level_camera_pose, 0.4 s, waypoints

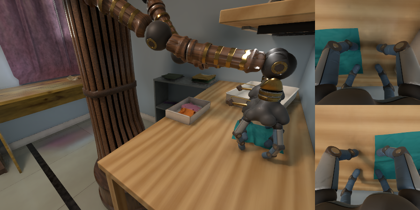R 347 359 434, -2 100 -2, 99 2 13, 80, tips 0 -49 179, 49 -1 179, -1 51 178, -49 0 179. L 477 359 613, 2 100 2, -13 -2 99, 80, tips 0 49 179, 52 2 178, -1 -50 178, -50 0 179. Base. Camera 1178, -1 40 92, 100 4 0
R587590358498600498599502513080t500500500i500500500m500500500r500500500 L619590403502600502487498599080t500500500i500500500m500500500r500500500 B500500500

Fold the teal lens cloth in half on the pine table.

R587591359497600498599503513069t500505500i493501501m501495501r508500500 L619591402502600503487498599068t500493500i495498500m501507500r507500500
